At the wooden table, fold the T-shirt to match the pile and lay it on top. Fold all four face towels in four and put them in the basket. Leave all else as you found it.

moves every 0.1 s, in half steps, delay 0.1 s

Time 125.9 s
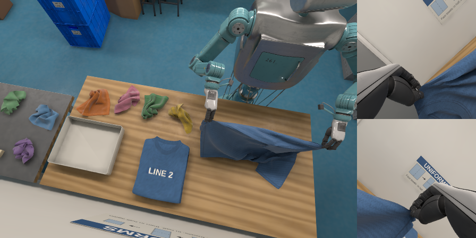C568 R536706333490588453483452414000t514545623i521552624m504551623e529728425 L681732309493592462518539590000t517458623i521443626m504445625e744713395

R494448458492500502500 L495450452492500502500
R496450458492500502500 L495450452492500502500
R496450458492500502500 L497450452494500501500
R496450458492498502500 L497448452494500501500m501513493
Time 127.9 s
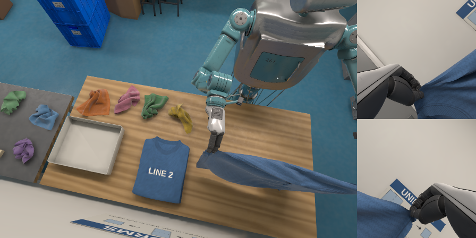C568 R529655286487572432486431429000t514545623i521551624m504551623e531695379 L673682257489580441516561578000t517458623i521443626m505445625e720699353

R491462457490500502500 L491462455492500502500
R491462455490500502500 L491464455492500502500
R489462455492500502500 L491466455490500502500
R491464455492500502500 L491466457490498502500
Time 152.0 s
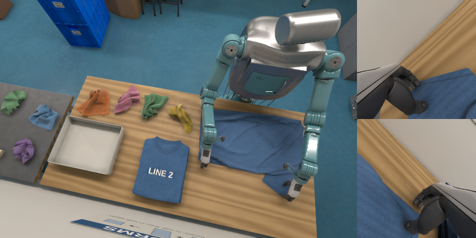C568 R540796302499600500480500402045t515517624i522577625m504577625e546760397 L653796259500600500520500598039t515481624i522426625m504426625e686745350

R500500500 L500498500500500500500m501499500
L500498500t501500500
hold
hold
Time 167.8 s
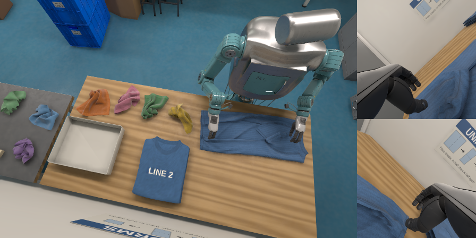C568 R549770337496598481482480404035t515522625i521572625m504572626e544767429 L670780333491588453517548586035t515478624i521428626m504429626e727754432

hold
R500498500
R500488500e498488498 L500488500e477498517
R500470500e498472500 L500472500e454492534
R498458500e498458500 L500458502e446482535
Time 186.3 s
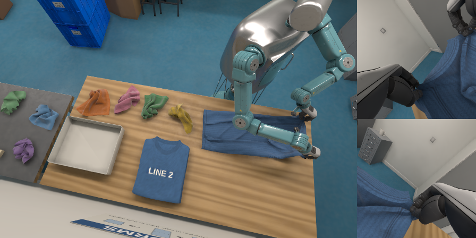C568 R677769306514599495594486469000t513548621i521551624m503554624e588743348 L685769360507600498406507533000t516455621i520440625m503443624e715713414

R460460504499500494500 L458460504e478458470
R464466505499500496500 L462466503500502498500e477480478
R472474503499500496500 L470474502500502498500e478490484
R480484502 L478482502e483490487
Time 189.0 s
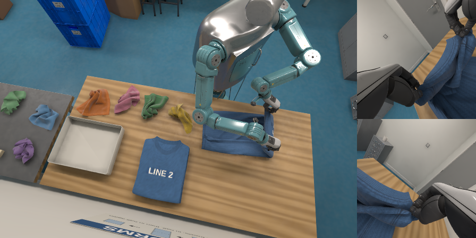C568 R621760315518598494593481469000t513548621i521551624m503554624e530743356 L628759369509600497407510535000t516455621i520440625m503443624e663704415

B451457500
B454459500
B457462499
B461466499
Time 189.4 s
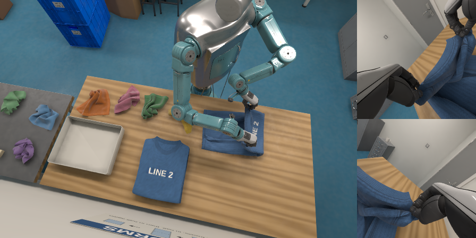C568 R592760321518598494593481469000t513548621i521551624m503554624e502743361 L600759375509600497407510535000t516455621i520440625m503443624e634704420

B466470500
B472476500
L502500500 B479482500
B487488500
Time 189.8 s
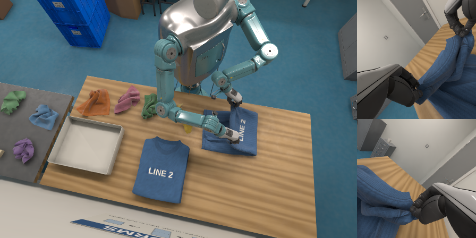C568 R572760324518598494593481469000t513548621i521551624m503554624e482743365 L579759378509599497407510536000t516455621i520440625m503443624e614704424

B494494500
hold
hold
hold
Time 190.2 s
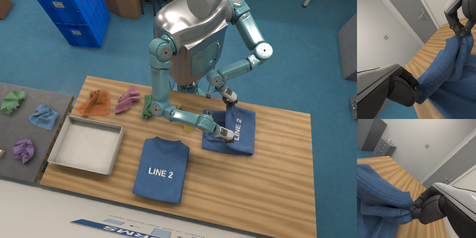C568 R567760325518598494593481469000t513548621i521551624m503554624e477743366 L574759379509600497407510536000t516455621i520440625m503443624e609704425

hold
hold
hold
R494506499 L494506499500502502500
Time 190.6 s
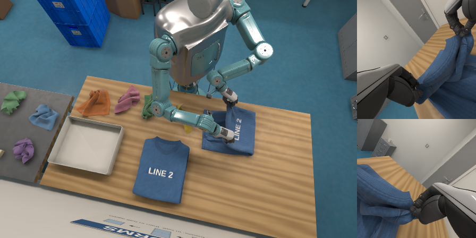C568 R567760325518598494593481469000t513548621i521551624m503554624e477743366 L575759379509600497407510536000t516455621i520440625m503443624e609704425

R484512499 L484512499
R473518499 L473518499503504504500e484522499
R469522498 L467524500503506505500e480534502
R467526500 L465526501501506506500e480534502
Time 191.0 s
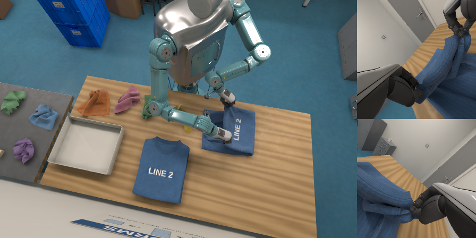C568 R563763325518598494593481469000t513548621i521551624m503554624e474743367 L571762379507600498408507538000t516455621i520440625m503443624e607707424

R467528500 L465528501501506506500e480534502
R469528498500498498500 L467530500501506506500e479536506
R469530498 L467530500503506505500e479534506
R469530498 L469530500501506506500e477532507
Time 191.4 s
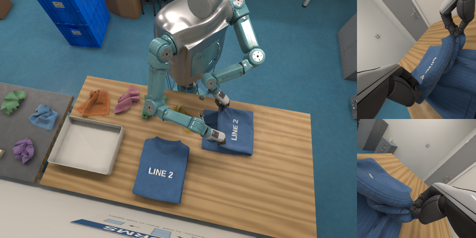C568 R557768325519598494593480470000t513548621i521551624m503554624e467745369 L563768379503600499409503542000t516455621i520440625m503443624e603714425

R471532500 L469532500501506504500e477538509
R471532500 L469532500e472540512
R471534500 L469532500e468542512
R473532499 L471532500e466540515
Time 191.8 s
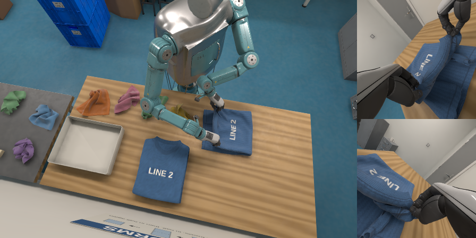C568 R550775325519598494593480470000t513548621i521551624m503554624e461745372 L557775379501600500411501545000t516455621i520440625m503443624e597722427

R473534499 L472536502e466538515
R473536499 L474536501e467536517
R474536501 L474536501e465534517
R478532500 L476532501e467532519
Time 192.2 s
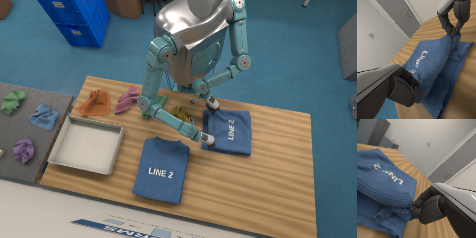C568 R545783324519598494593480470000t513548621i521551624m503554624e456746375 L551783379501600500411501545000t516455621i520440625m503443624e590730430

R482530500 L480528500e471528518
R485524499 L486522501500500502500e479522516
R492516500 L490516502e486516511
R496508501 L494508501e491508506
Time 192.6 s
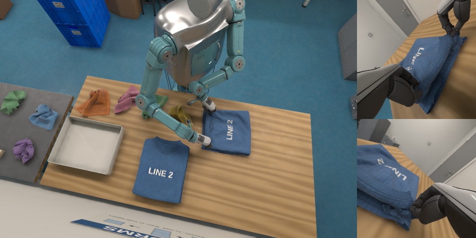C568 R541788324519598494593480470000t513548621i521551624m503554624e454746378 L547788379500600500411500545000t516455621i520440625m503443624e583736433

L498504500
hold
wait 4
R502500500
hold
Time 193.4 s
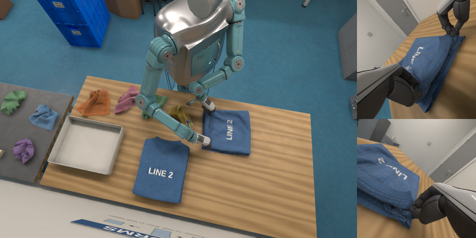C568 R541789325519598494593480470000t513548621i521551624m503554624e454746378 L547789379500600500411500545000t516455621i520440625m503443624e582737434

hold
hold
R496500499501500504500 L496500501501500504500
R492500500502500508500 L492500500503500505500
R488500500504500509500 L488502500506500509500
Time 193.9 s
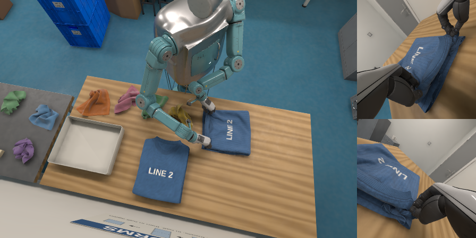C568 R541789324518598494593481470000t513548621i521551624m503554624e454746378 L546789379499600500411499545000t516455621i520440625m503443624e582737434

R484500499504500511500 L484502501507500513500
R482502500505500515500 L482502502507500513500
R482502500505500515500 L482502502507500513500
R484502501505500513500 L484502501507500513500
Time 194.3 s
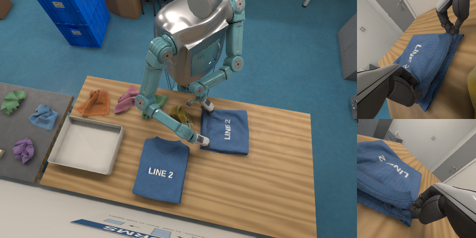C568 R537789325510599497595490469000t513548621i521551624m503554624e453744376 L543789379491600504411490544000t516455621i520440625m503443624e582737434

R485500499502502512500 L488502500504500511500
R489500498502500510500 L490502500504500509500
R492500500503500505500 L494502499
L496500501
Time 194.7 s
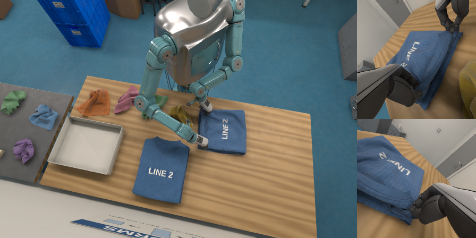C568 R534789325501600499595499469000t513548621i521551624m503554624e453743374 L540789380483598508412481544000t516455621i520441625m503444624e581738435

R498500500500500502500 L498500500500500502500
hold
hold
hold
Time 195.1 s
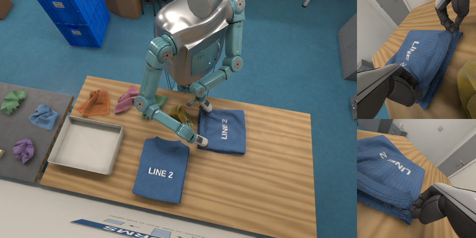C568 R533789325500600500595500469000t513548621i521551624m503554624e453743373 L539789380482598508412480544000t516455621i520441625m503444624e581738435

hold
Lt504470482
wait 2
Li499526488
hold
Lm501511495
Rt506527484i498479488m502489495 Lt503475486i498522490m501509496
Rt504515493i499489495m502494498 Lt502480490i497518492m501507497
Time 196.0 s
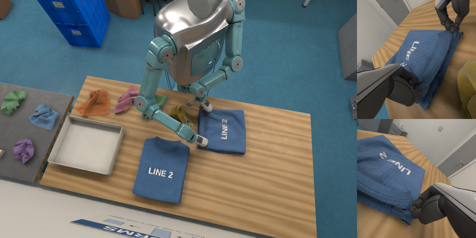C568 R534789325500600500595500469000t513548621i521551624m503554624e453743373 L539789380482598508412480543000t517454621i522441625m503444624e581738435

Rt502495501i500503500m501503501 Lt502483492i499517493m501506497
Rt501486503i500510501m500507501 Lt502493497i502510496m501502499
Rt501484503m499507501 Lt500507502i502502500m501497501
Rt501489502 Lt498512503i500499500m501495501
